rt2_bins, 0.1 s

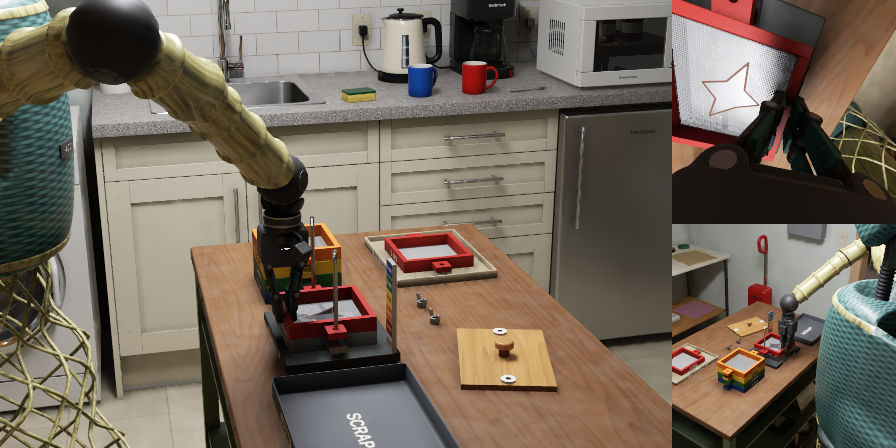R 618 -146 73, -1 0 -100, -94 -33 1, 10. Base. Camera 900 -1758 771, -11 94 -32, 99 11 -2

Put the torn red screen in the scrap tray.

0 127 128 134 128 128 128 255 128 128 128
